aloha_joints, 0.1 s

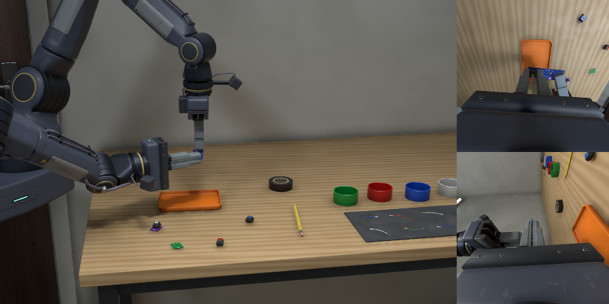R joints -21 89 35 85 -33 -44 54, 418 376 933, 35 94 -1, 1 -1 -100, 1. L joints 20 16 -9 103 -19 53 27, 383 422 951, 0 -1 -100, 71 -70 0, 14. Torso joints 517. Camera 1414 -540 1413, -66 68 -33, 72 69 -1
[0.357, 0.273, -0.155, 1.799, -0.328, 0.931, 0.464, 0.13, -0.366, 1.559, 0.617, 1.488, -0.573, -0.759, 0.945, 0.01, 0.517]

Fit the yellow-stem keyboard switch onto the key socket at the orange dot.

[0.356, 0.270, -0.156, 1.803, -0.330, 0.929, 0.466, 0.00, -0.362, 1.561, 0.621, 1.489, -0.585, -0.761, 0.953, 0.00, 0.517]
